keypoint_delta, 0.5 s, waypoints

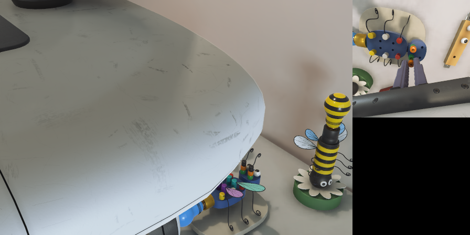R -168 602 1086, 1 100 -1, -86 1 51, 12. Base. Camera 1493, 0 51 86, 100 0 0

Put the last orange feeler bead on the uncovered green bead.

R500509499490499509510499496 B500500500
